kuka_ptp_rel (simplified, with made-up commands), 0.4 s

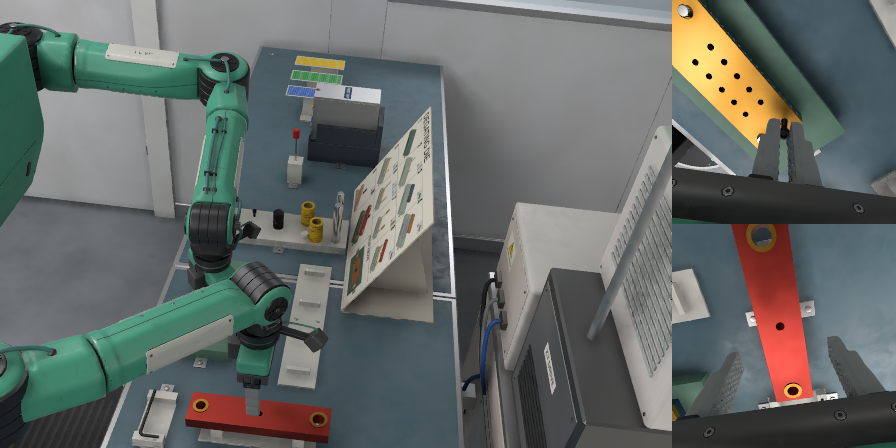R joints 90 45 -96 91 -91 85 -134, 643 -270 135, 0 -1 -100, 0 -100 1, 78. L joints 87 9 -101 93 86 -80 125, 525 -59 80, 0 3 -100, 65 -76 -2, 8. Torso joints 649. Base. Camera 766 -979 1070, -2 77 -63, 99 9 7

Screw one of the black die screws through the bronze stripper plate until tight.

L: PTP_REL {A1 -1.54, A2 -0.24, A3 -0.83, A4 -0.87, A5 -1.44, A6 1.02, A7 -0.25}
L: GRIP(0.0)
